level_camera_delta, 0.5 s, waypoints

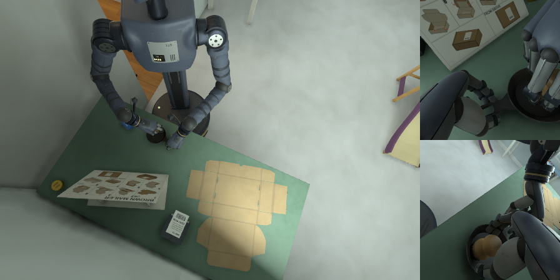R -271 1145 399, 0 100 0, 99 0 -16, 59, tips 15 10 125, 24 84 126, 7 84 126, -10 41 66, -21 39 59. L -179 1172 329, -33 93 18, 46 0 89, 19, tips 14 -27 124, 22 -60 125, 5 -62 126, -10 -42 56, -22 -42 51. Base. Camera 1981, 5 96 28, 100 -5 0

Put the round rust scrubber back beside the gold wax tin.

R500500500500500500462t500520500i500481500m500482500r500500500l500500500 L501500500499502500486t503465486i498519492m500517492r500501500l500500500 B500500500
